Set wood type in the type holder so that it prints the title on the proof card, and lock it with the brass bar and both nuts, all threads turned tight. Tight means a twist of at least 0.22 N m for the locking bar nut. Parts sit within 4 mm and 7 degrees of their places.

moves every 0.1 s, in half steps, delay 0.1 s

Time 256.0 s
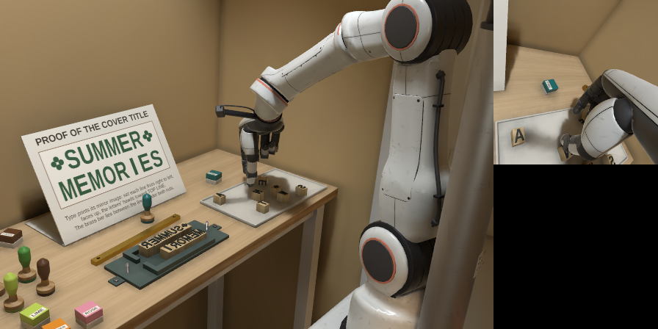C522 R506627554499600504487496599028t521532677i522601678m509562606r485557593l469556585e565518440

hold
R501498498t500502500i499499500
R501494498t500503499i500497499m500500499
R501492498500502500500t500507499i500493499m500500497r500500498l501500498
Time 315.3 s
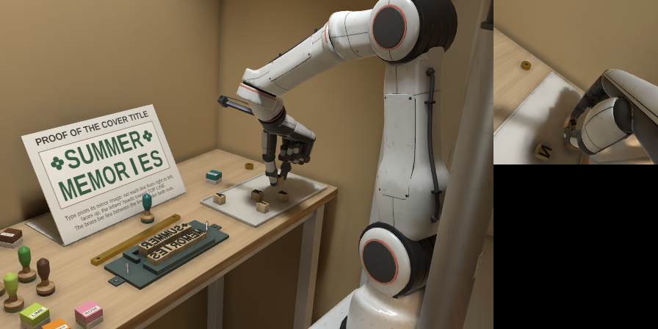C522 R526626553502600503560497580010t521545676i522587678m509564589r486561579l469559572e561519445

R453492445498530499500
R435498424498540499500
R428502413498544499500
R422502407496548500500
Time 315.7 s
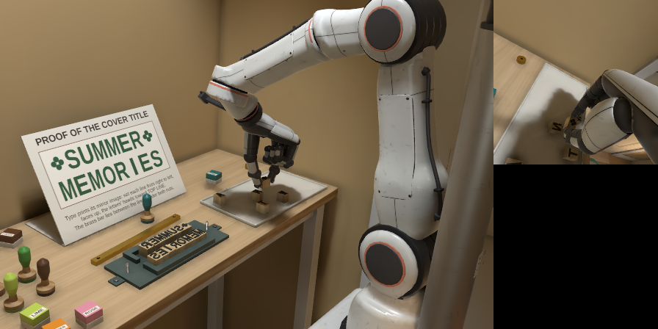C522 R512624537503600504581495559010t521545676i522587678m509564589r486561579l469559572e555520446

R423502410495548501500
R422502407496548500500
R424502408496548500500
R422502407495550501500
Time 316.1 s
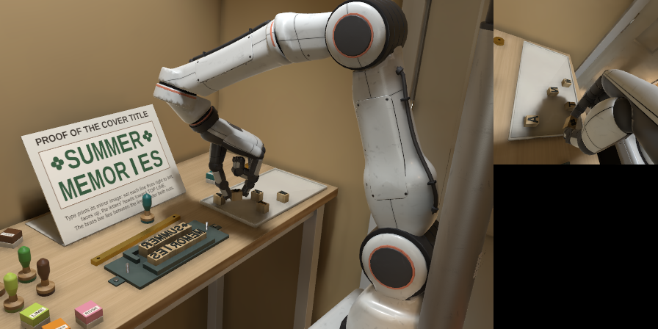C522 R495624518504600503597495525010t521545676i522587678m509564589r486561579l469559572e542524450

R422502407495550501500
R424502408495550501500
R424500408495550501500
R424500408496548502500
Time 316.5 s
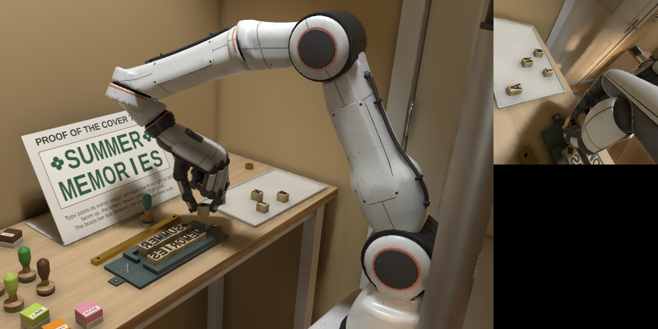C522 R478624497504600501599496487010t521545676i522587678m509564589r486561579l469559572e529530452

R425500406496548502500
R426500407496548502500
R428500413496546502500
R437502425496540502500
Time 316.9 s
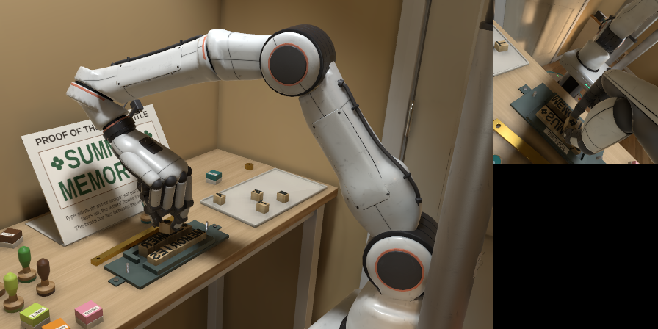C522 R461624478505600500588496453010t521545676i522587678m509564589r486561579l469559572e519536452

R454504444496532502500
R476506466497520505500
R490506485
R499504495498502503500
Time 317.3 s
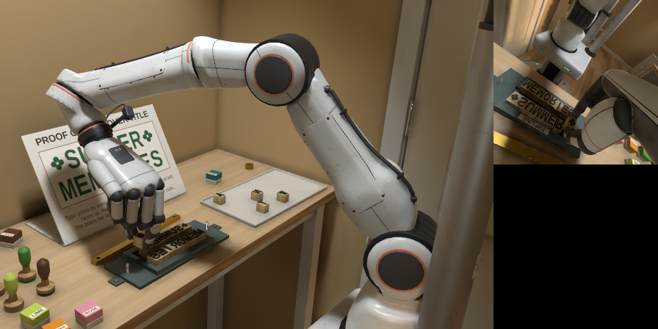C522 R453626469504600499580496440009t521545676i522587678m509564589r486561579l469559572e516538452

hold
hold
hold
R502498501499500502500
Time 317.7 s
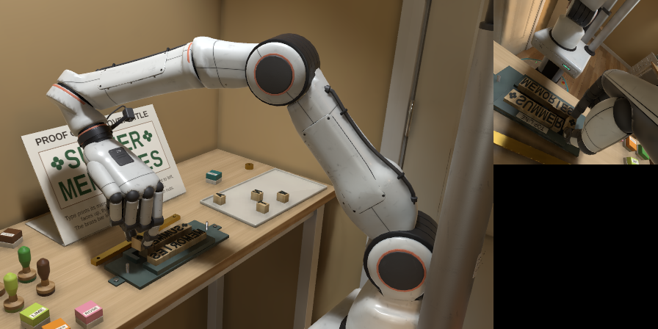C522 R453626469503600498580496440010t521545676i522587678m509564589r486561579l469559572e516538452

hold
R500500500501502498500
R498504496504502493500
R498510496506502494500
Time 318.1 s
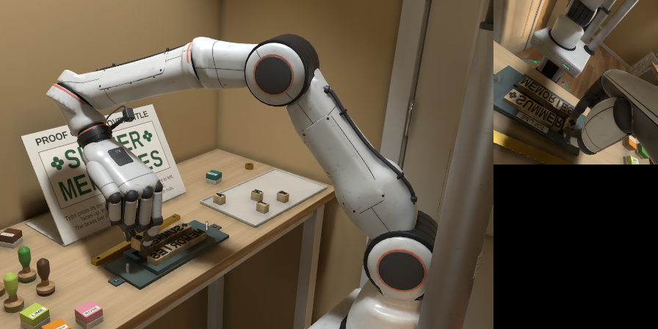C522 R453627469505600499579495439010t521545676i522587678m509564589r486561579l469559572e515539452

R498514499504502498500
R503512499
R502508501
R503502502
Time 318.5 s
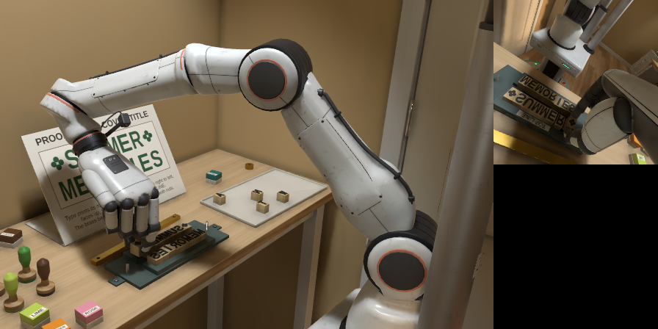C522 R452629469507600501578495438010t521545676i522587678m509564589r486561579l469559572e513540452

R506500506500500500500
R506498506
R504498505
R503500502
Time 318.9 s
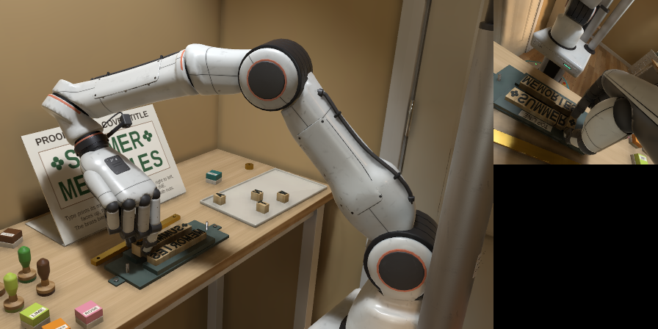C522 R453630470507600500578495438010t521545676i522587678m509564589r486561579l469559572e513540452

R503504499
R503504499
R502504501
R502504501
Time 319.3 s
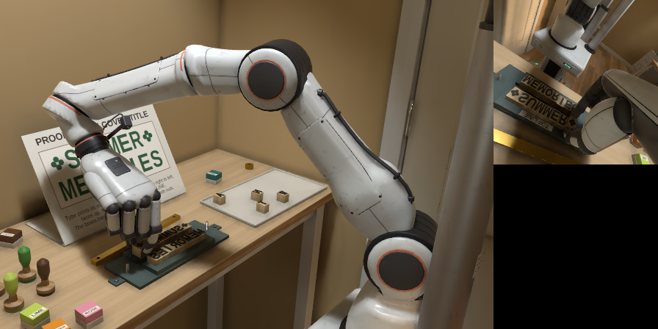C522 R453631470507600501578495438010t522545676i522587678m509564589r486561579l469559572e513541452

R500506500t500507498i501493498
R499504502t500503499i500497499
Rt500501500i500501500
R501500503t500499500i500501500
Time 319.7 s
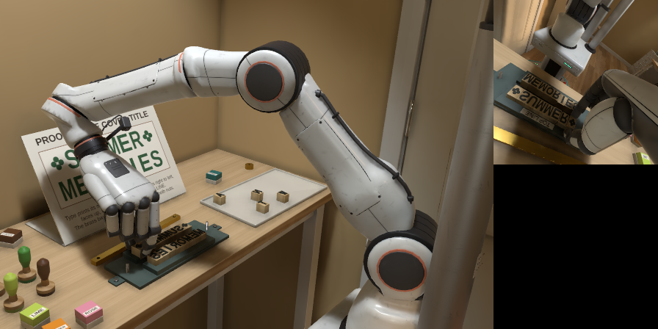C522 R452631470507600501578495438010t521545676i522588678m509564589r486561579l469559572e512541453

R501500503t500498500i500502500
R501496503t500497500
R503488502t500498500
R502490504
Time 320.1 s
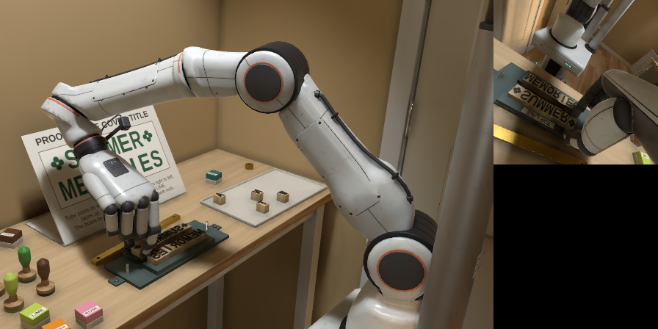C522 R452631470507600501578495438014t521542676i522590678m509564589r486561579l469559572e512541453

R500496504m500500503r500498503l500499502
R498500503t500499500i499501500m500496506r500495505l501496504
Rm500498509r500498509l501497507
R504496500r500501505
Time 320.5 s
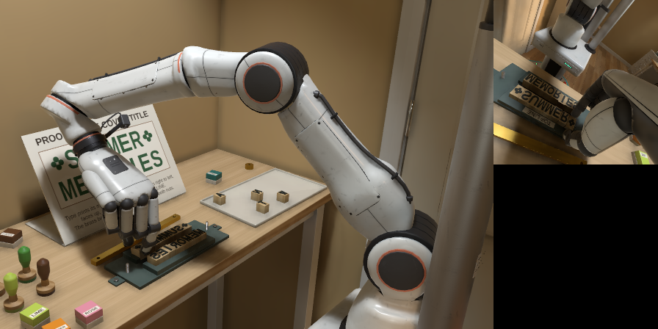C522 R452630471507600500578495438014t521541676i521592678m509561595r486557585l469556576e512542453

R508494498m500501505r500501504
R506494497m499500503r500500503l501500502
Rm499500503l501500502
R503498499i500500501m499500503r500500503l501500502
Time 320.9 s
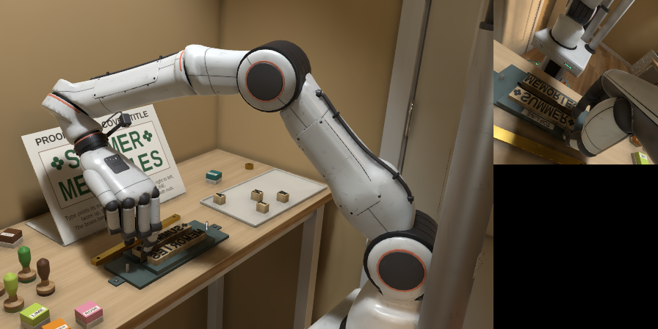C522 R452630471507600501578495438014t521541676i521592678m509561600r486558589l470556580e513541453

Ri500500501m500500503r500500503l500500503
Ri500499500m500500503
Ri500499499m500500503r500499502l500500502
Rm500501503
R503498502l501500501
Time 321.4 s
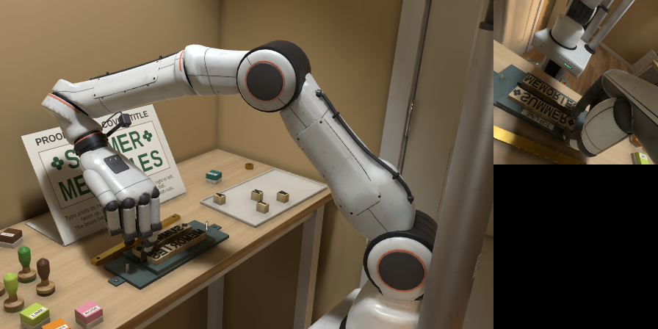C522 R452630471507600501578495438014t521541676i522592678m509561604r486557593l469556584e513541453

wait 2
Rm499500500
hold
R503494499
R503484499
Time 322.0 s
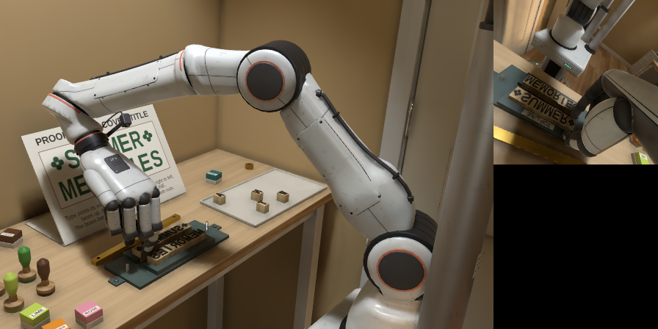C522 R453630471507600501578495438015t521541676i522592678m508562605r486557593l470556584e513541453

R503472499i501500500
R503460499m499500500
R503460502t500495500i500505500
R503472502499498502500t500491500i500509500
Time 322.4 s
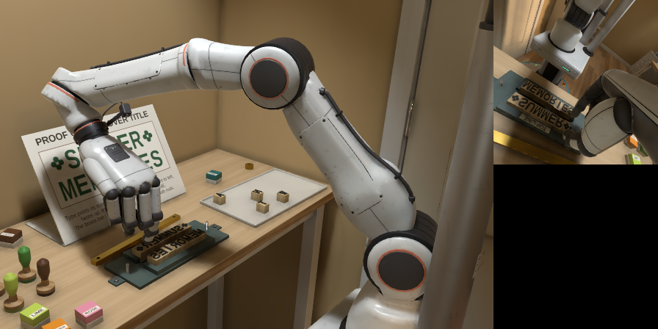C522 R453622471506600501579495438016t521540676i523593678m508562605r486557593l470556584e515539452

R503488502496498502500
R503496502495498504500m499500500
hold
R504498500497500501500
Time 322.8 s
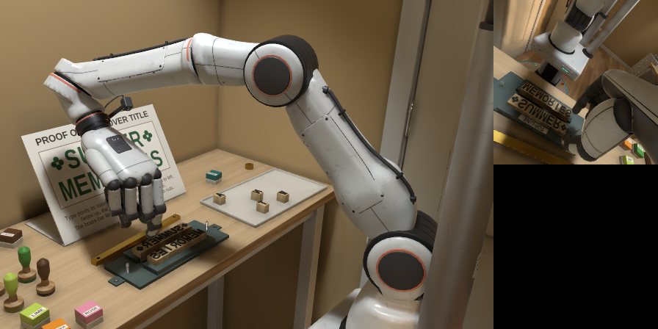C522 R453621471504600498580496440028t521532676i523601678m507562605r486557593l470556584e516538452

R503498499497500501500
hold
hold
R503502499t501502500
R502508501
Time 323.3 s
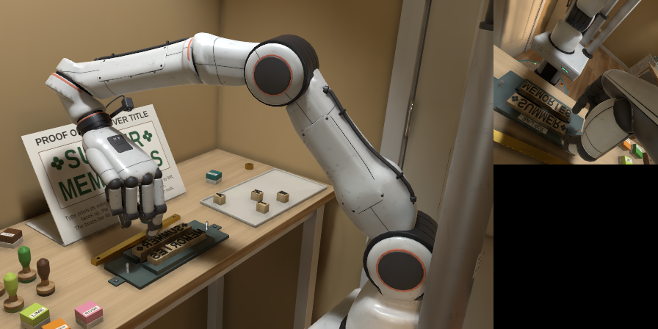C522 R453621471504600497580495440028t521532676i523601678m507562605r486557593l470556584e516539453

R499520502t500506499i500496499m500500498r499501499l500500499
R495530504502502501500t500501500i500497500m500500501r499500501l500500501
R496528502t500502500i500499500m500500499r499500500l500499500
R499520502t500504499i500496499m500500497r500501497l500500497
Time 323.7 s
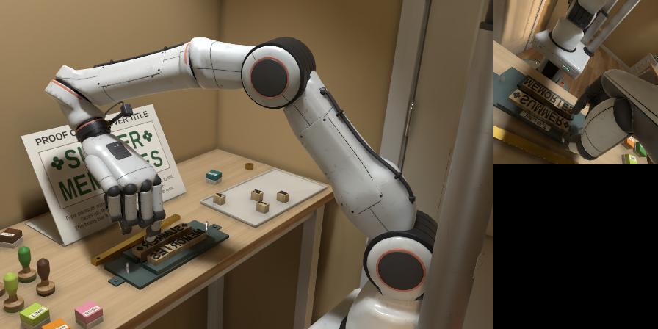C522 R452626471504600498579496439023t521536676i524599678m507561605r486557593l470556584e514540453

R500514500t500498500i500501500m500501501r501500500l501500500
R501512503t500501500i500498500m500500501r501500500l501500500
R498508503t500497501i499502501m500500503r500500502l500500502
R497502505t500500501m500500501
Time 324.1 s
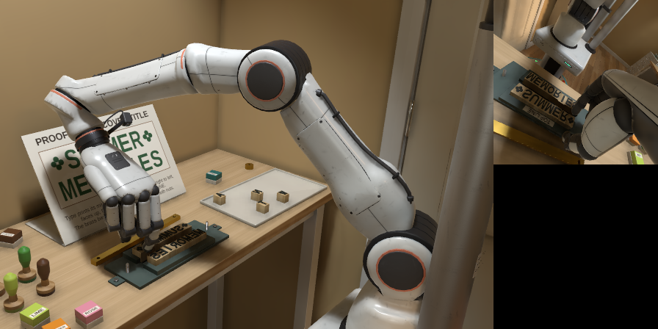C522 R451630472504600498579496439023t521536676i524599678m507562604r486557593l470555584e513541454

R498500503t501504499i500496499m500500498r499500498l500500499
R502498501t500501500i499500500m500501501r500500501l501500500
R505492499t500498500i500499500r500500501
R510488499i499500501
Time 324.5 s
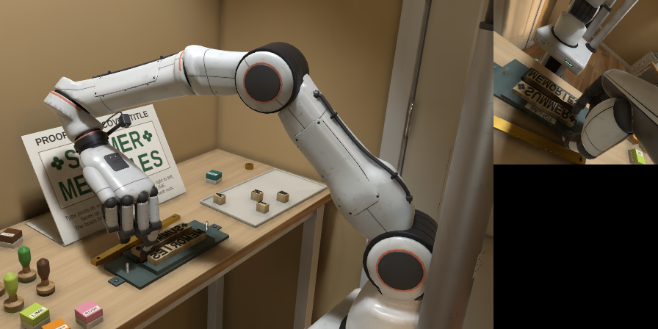C522 R450630472503600498579496439021t522538676i523598678m507562604r486557593l470555584e513541454

R517488510
R523492525i500499500
R517502519i500499499
R508512507
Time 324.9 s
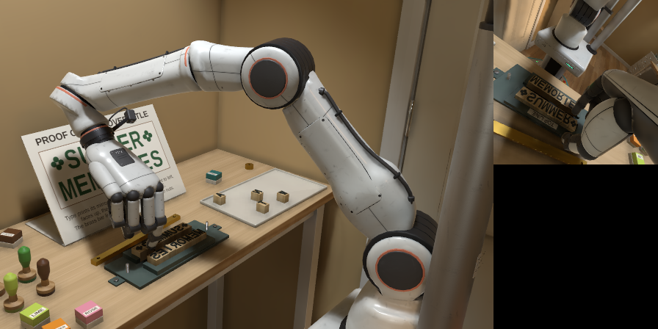C522 R454628475503600498579496439024t521535676i523599679m507562605r486557594l470555584e515540455

R499510502
R497502505
R498498503
hold
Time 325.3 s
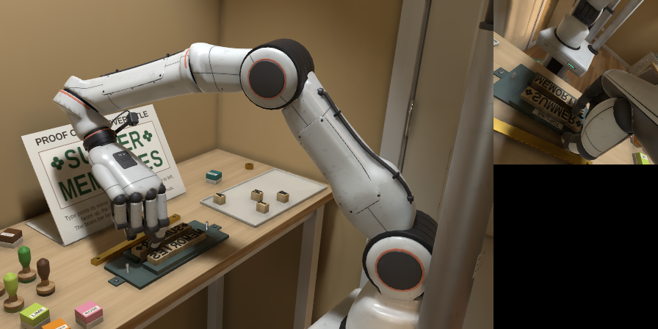C522 R453630476503600498579496439024t521535676i524598678m507562606r486557594l470555584e514541455

R505492499
R510486499i499500500
R519486511
R524492523
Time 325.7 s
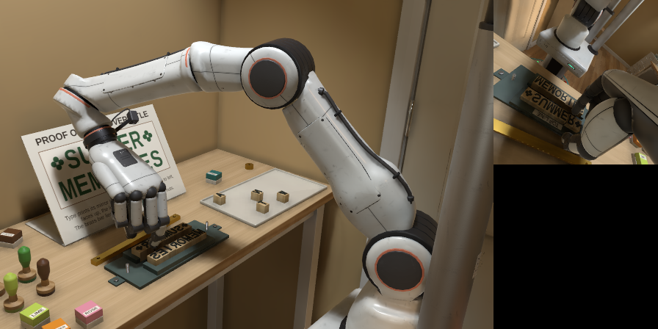C522 R454628476503600498579496439024t521535676i523598678m507562606r486557594l470555584e516539455

R519502520
R508512507
R498510503
R495502504m499500500
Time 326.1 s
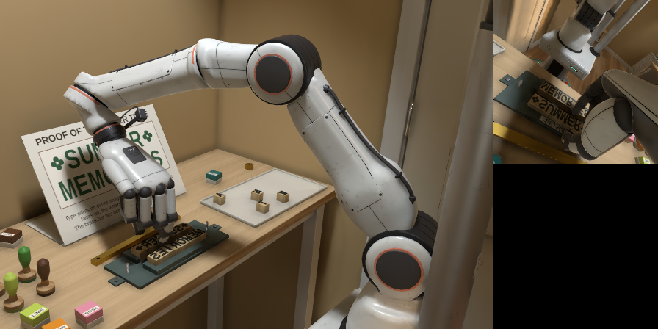C522 R457630479503600497579496439024t521535676i523599678m507562606r486557594l470555584e516540456

R498500503
R502498501
R505492499
R507488495i500499500
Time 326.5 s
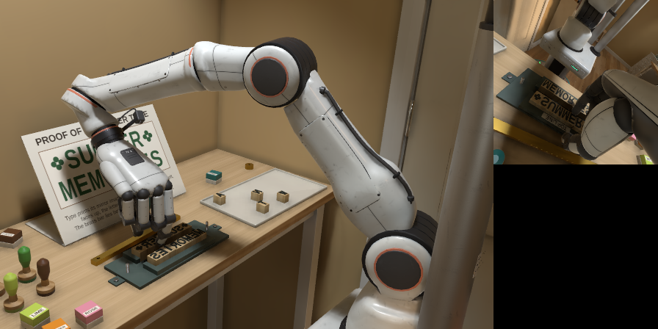C522 R456630480503600498579496439024t521535676i523599678m507562606r486557594l470555584e516540456

R510484494m499500500
R513484494i501500500
R523490483
R535498474i501500500m499500500
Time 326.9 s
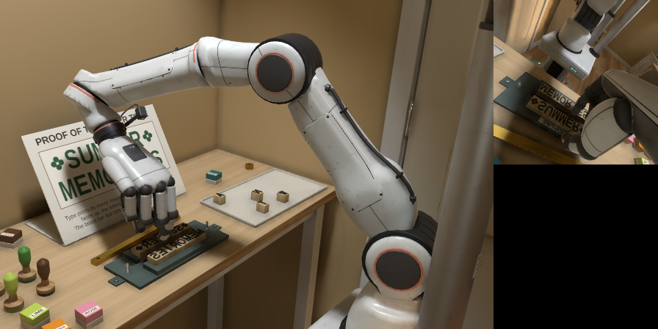C522 R458627479503600498579496439024t521535676i524598678m506562606r486557594l470555584e518538455

R546500468
R547500467
R535500474i499500500
R522500485m499500500
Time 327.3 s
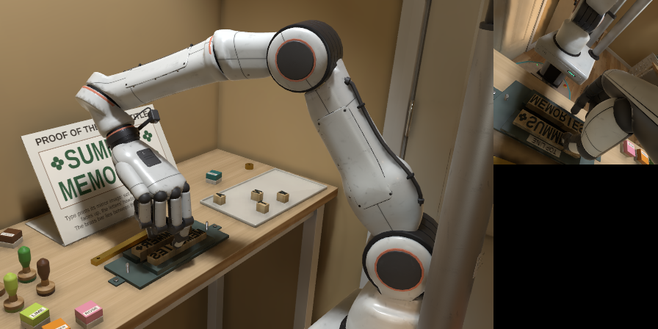C522 R466628472503600498579497439024t521535676i526598678m506562606r486557594l470555584e525532451

R513506494
R506512497
R506512497i499500500m499500500
R507504495i501500500
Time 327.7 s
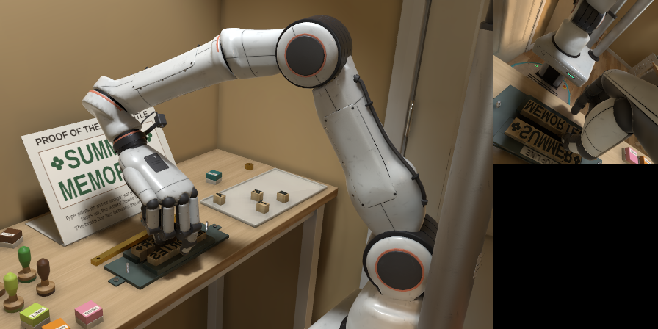C522 R469629470503600498579496439024t521535676i525598678m505562606r486557594l470555584e527530450

R506498497
R504496500m499500500
R501492503m499500500
R498484503
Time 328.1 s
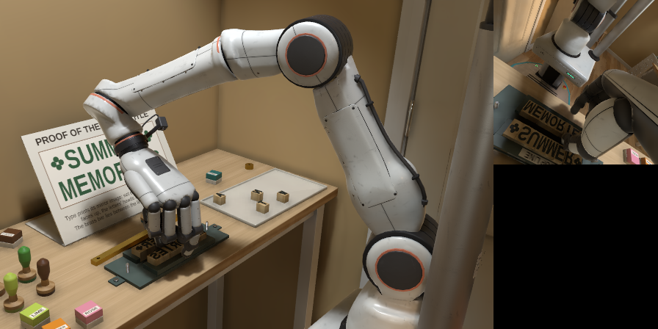C522 R470630469503600498579496439025t521534676i527598678m504562605r486557594l470555584e527530450

R496468502m499500500
R494454499
R483460490m498500500
R465478480i500500499
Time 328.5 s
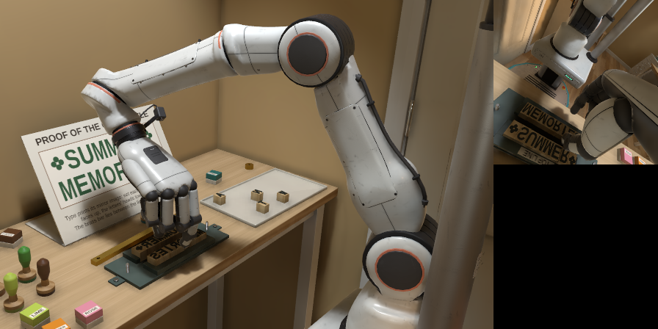C522 R469623470503600497579496439025t521534676i527598678m504562605r486557594l470555584e528530449

R450494474i500500499
R445498471i499500500
R457498478500498500500i500500501
R472498484m499500501
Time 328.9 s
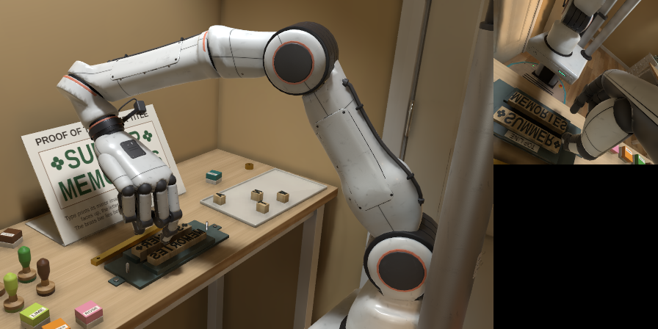C522 R458621464504600498579495439025t521534676i528599678m503562605r486557594l470555584e521534449

R488500493i500499500
hold
Rm499501500
hold
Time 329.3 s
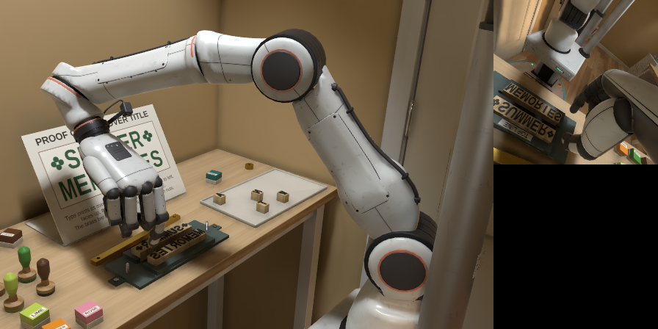C522 R454621462504600498580495440025t521534676i529599678m502561605r486557594l470555584e518536449

hold
Ri500499500m499500501
Rm498500501
R503498502
R506498506
R509500512
R515504527m500501500
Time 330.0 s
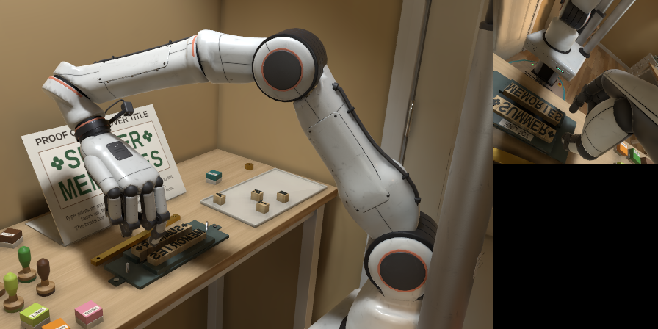C522 R455621463504600498580496440024t521534676i530599678m501561605r486557594l470555584e518535449

R519508543r499500500
R528512560
R534516570500502500500
R535516575
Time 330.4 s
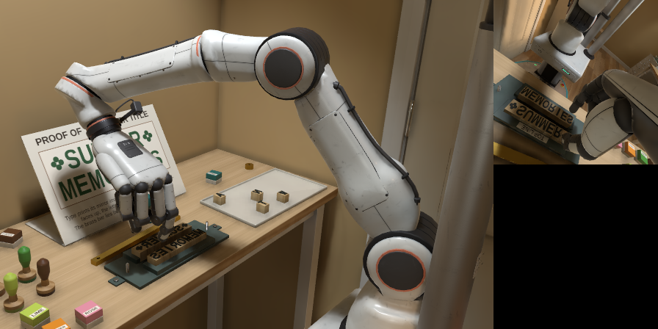C522 R459623474504600497579496439025t521534676i530599678m501561605r485557594l470555585e520535454

R534514574
R532514569
R527512554
R520508537
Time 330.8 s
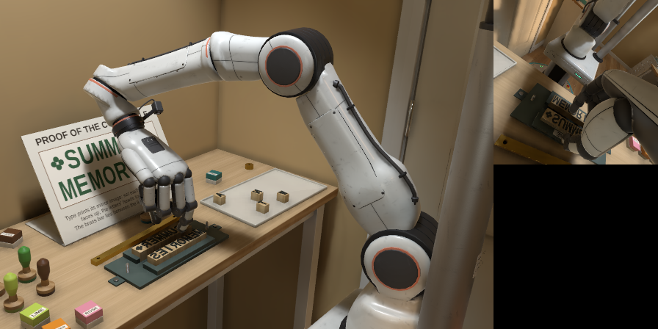C522 R466627489503600497579495439025t521534676i530599678m501561605r485557594l470555585e522536459

R512506523
R505508507m499501501
R502512501
R497508501
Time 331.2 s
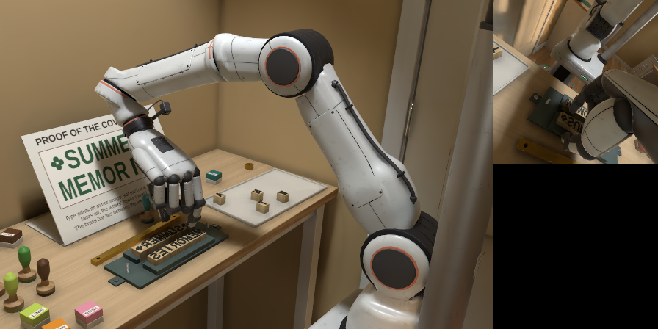C522 R468629494504600497579495439025t521534676i530599678m501561605r485557594l470555585e521537461

R495502504r499500500
hold
hold
R505492499r499500500
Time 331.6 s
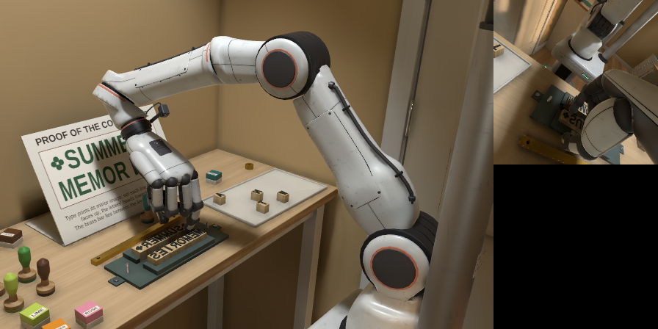C522 R467630494504600497579495439025t521534676i531599678m501561605r484557594l469556585e520538461

R507480495
R504460493l501500500
R498446487
R488462468
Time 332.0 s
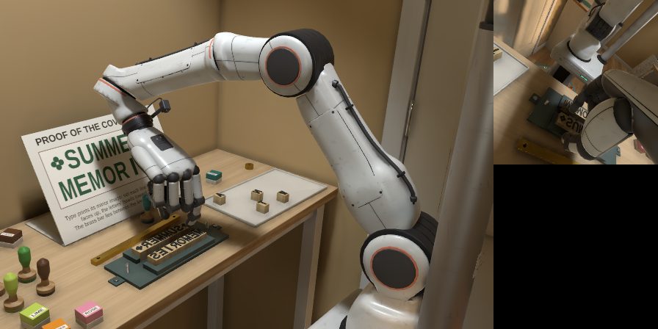C522 R468626493503600497579496439025t521534676i531599678m501561605r483557594l469556585e522536460

R479486444
R468498419
R462498405
R462496405
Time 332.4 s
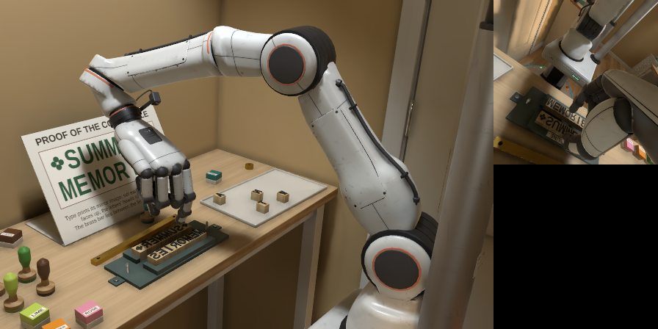C522 R461621479504600498579496439025t521534676i531599678m501561605r483557594l469556585e521535454

R468496419
R478498441
R489498466
R496498486496498502500
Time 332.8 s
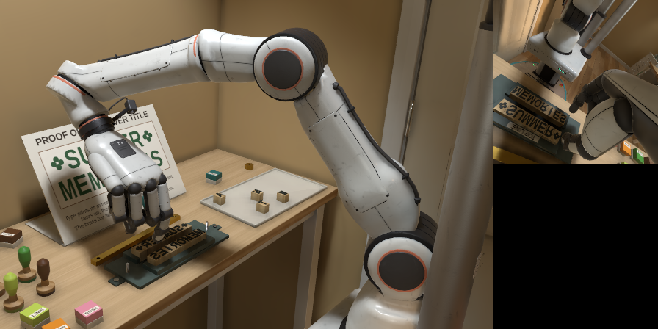C522 R455621464504600498579496439025t521534676i531599678m501561605r483557594l469556585e518536449

R501498498
R502498501499500502500
hold
hold
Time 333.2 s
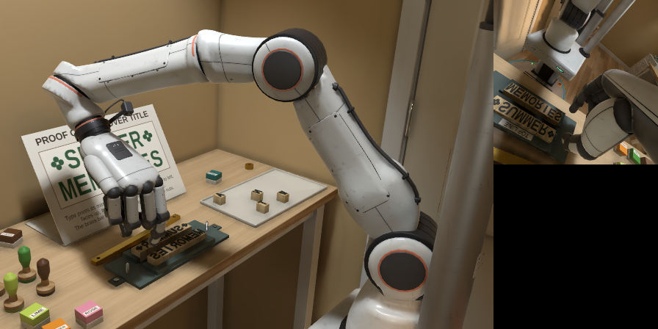C522 R454621463503600498580496440025t521534676i531599678m501561605r483557594l469556585e518536449

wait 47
R503498499500498500500
R501498503500486500500
R501498507502470501500
R498498512501450503500
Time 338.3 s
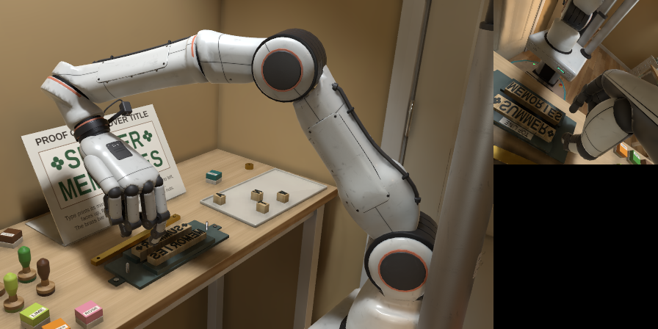C522 R454621463503600498582496443025t521534676i531599678m501561605r483557594l469556585e518536449

R495500518502432501500
R494500519502420501500
R495500520503416502500
R494498522503416502500
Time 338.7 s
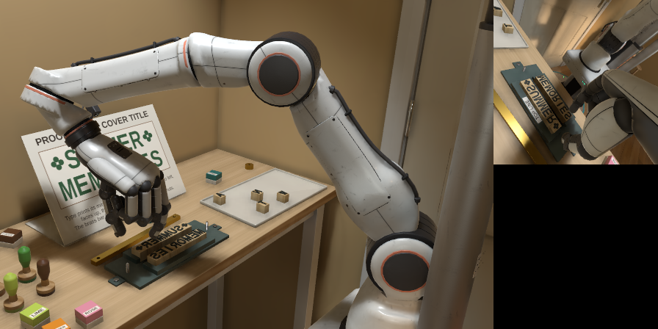C522 R452621467502600499600498496025t521534676i531599678m501561605r483557594l469556585e517535442

R494498522503418502500
R494498522503418502500
R493496521501416503500
R493496521501414503500
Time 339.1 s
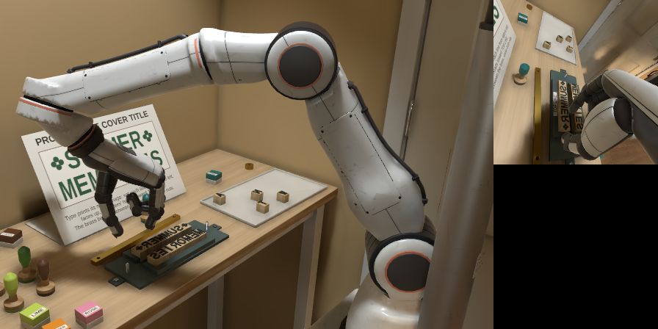C522 R451621472501600500587499549025t521534676i531599678m501561605r483557594l469556585e523531438

R494498522501414503500
R494496522502416504500
R493496524500416504500
R494496522500416504500
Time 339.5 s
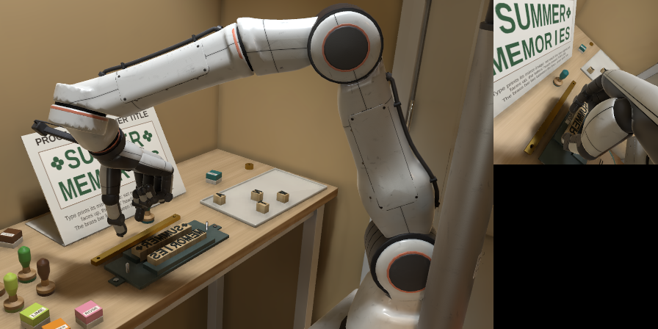C522 R448621477501600499532500595025t521534676i531599678m501561605r483557594l469556585e541522435

R493496524500414504500
R493496521500416504500
R494496522500420504500
R494496522500426504500
